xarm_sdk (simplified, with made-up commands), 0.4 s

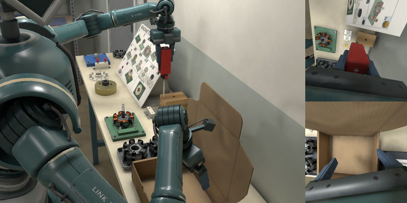R 417 -178 148, 36 10 -93, 26 -97 0, 110. L 543 346 257, 3 1 -100, 100 -1 3, 42. Base. Camera 95 -741 720, 30 82 -49, 94 -33 3
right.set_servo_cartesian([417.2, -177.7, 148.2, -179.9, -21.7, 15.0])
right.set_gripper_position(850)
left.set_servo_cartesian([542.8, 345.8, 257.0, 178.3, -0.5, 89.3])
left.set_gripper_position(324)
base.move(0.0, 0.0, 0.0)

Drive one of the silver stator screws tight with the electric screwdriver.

right.set_servo_cartesian([417.0, -178.1, 148.6, -179.9, -21.7, 15.0])
left.set_servo_cartesian([436.5, 319.9, 248.2, 179.1, 0.4, 89.3])
left.set_gripper_position(240)
base.move(0.1, -0.1, 0.0)
